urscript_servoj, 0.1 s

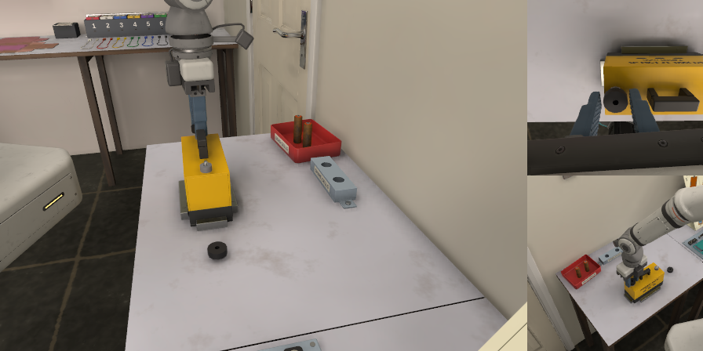R joints -43 18 125 0 38 14, 361 282 935, -1 -1 -100, 49 -87 0, 33. Torso joints 493. Base. Camera 605 -312 1182, -18 86 -49, 98 20 -1
servoj([-0.7537, 0.3185, 2.1766, -0.0007, 0.6547, 0.2456])
rq_move(179)
set_torso([0.493])
set_base([0.000, 0.000, 0.0000])

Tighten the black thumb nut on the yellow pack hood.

servoj([-0.7563, 0.3189, 2.1769, -0.0076, 0.6529, -0.2612])
